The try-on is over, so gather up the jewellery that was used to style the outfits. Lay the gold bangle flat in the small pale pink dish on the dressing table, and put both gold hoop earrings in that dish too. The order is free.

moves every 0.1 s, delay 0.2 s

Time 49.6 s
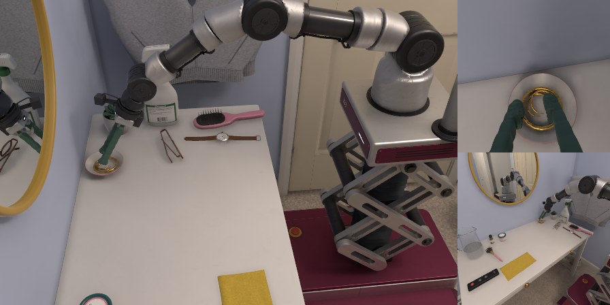C541 R411719500450587494487499599039e523616515

R528463504
R530468504
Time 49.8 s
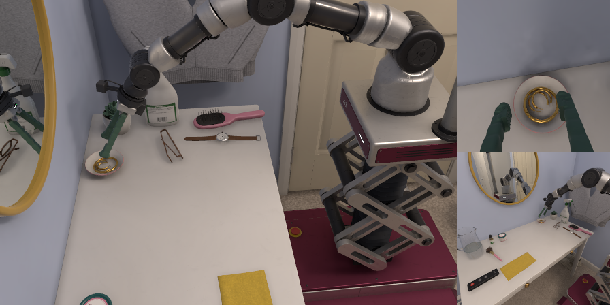C541 R414710501450586494487499599073e527607515

R525478503
R517487502
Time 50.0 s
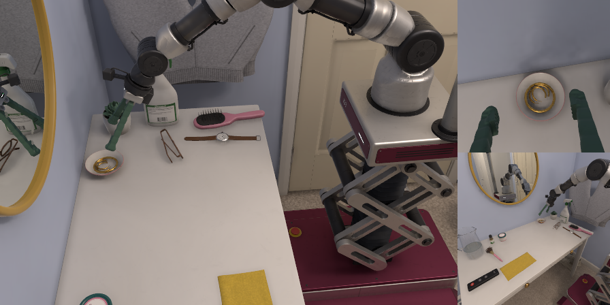C541 R420702501450586494487499599096e532597516

R508494501
hold
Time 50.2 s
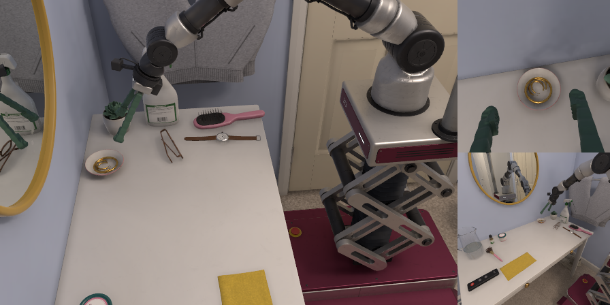C541 R425696502450586494487499599096e536590516

R502499500
hold
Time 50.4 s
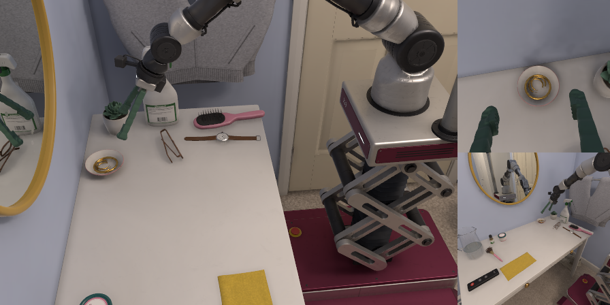C541 R427695502450586494487499599096e537588517

hold
hold
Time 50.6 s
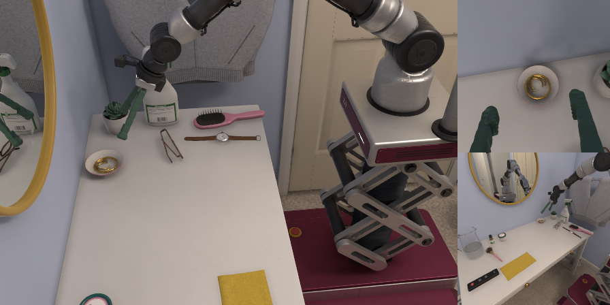C541 R427695502450586494487499599096e537588517

hold
hold
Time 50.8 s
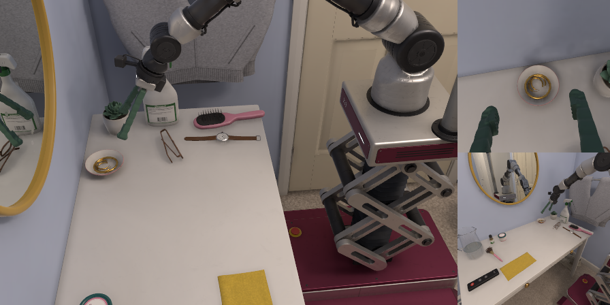C541 R427695502450587494487499599096e537588517

hold
hold
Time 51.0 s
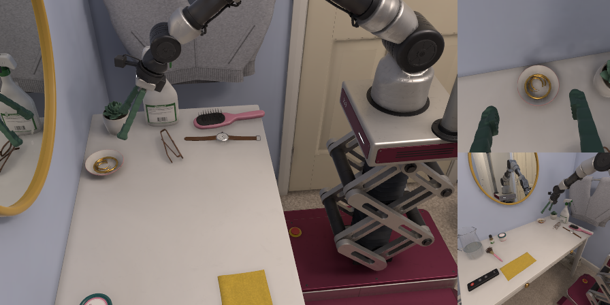C541 R427695502450587494487499599096e537588517

hold
hold
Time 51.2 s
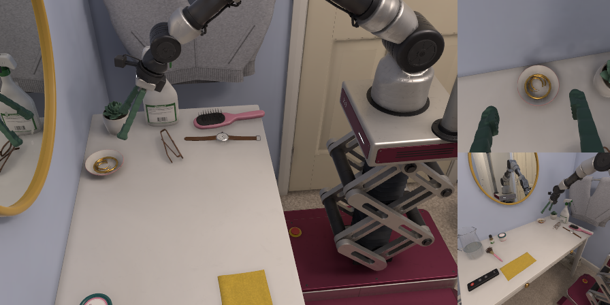C541 R427695502450587494487499599096e537588517

done
